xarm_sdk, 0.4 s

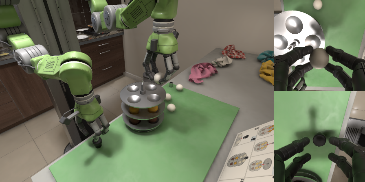R 481 -158 93, 0 0 -100, -98 -18 0, 35, tips 19 -25 147, 18 26 147, -18 25 147, -18 -25 147. L 599 69 268, -1 0 -100, 100 2 -1, 22, tips 19 19 146, 18 -19 146, -18 -19 146, -18 18 145. Base. Camera 852 -306 503, -59 60 -55, 73 68 -3
right.set_servo_cartesian([481.2, -158.2, 93.2, 179.9, 0.0, -79.5])
right.set_gripper_position(234)
right.move_thumb(18.5, -25.2, 147.1)
right.move_index(18.4, 25.5, 146.7)
right.move_middle(-18.4, 25.3, 146.9)
right.move_ring(-18.4, -25.2, 146.9)
left.set_servo_cartesian([598.8, 69.0, 267.7, -179.4, -0.2, 90.9])
left.set_gripper_position(146)
left.move_thumb(18.8, 18.5, 145.6)
left.move_index(18.4, -19.1, 145.6)
left.move_middle(-18.4, -19.0, 145.6)
left.move_ring(-18.4, 18.0, 145.2)
base.move(0.0, 0.0, 0.0)

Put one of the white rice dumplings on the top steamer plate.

right.set_servo_cartesian([480.2, -158.3, 93.6, 179.9, 0.1, -79.5])
right.set_gripper_position(236)
right.move_index(18.4, 26.4, 146.6)
right.move_middle(-18.4, 25.2, 147.0)
right.move_ring(-18.4, -25.7, 146.8)
left.set_servo_cartesian([544.6, 16.1, 234.6, -179.9, 0.0, 90.7])
left.set_gripper_position(130)
left.move_thumb(18.6, 17.7, 145.7)
left.move_index(18.4, -18.1, 145.6)
left.move_middle(-18.4, -17.9, 145.2)
left.move_ring(-18.4, 17.0, 145.2)
base.move(0.2, 0.1, 0.0)
